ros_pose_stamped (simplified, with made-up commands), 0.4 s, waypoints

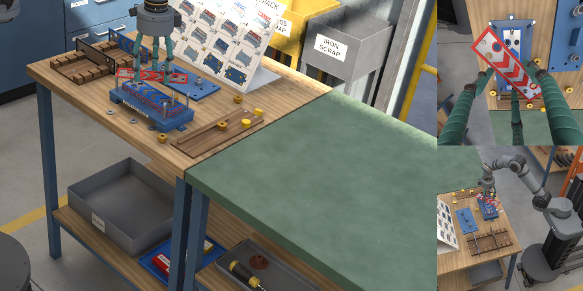R 490 -354 984, -1 0 -100, 75 66 -1, 78. Base. Camera -554 -1477 1812, 64 52 -57, 68 -73 10
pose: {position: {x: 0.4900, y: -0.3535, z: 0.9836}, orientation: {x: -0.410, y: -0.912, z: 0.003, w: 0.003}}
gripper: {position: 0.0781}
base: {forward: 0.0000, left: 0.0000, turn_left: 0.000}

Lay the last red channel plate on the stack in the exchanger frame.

pose: {position: {x: 0.4850, y: -0.3484, z: 0.9877}, orientation: {x: -0.657, y: -0.754, z: 0.002, w: 0.004}}
gripper: {position: 0.0701}
base: {forward: 0.0005, left: 0.0001, turn_left: 0.000}
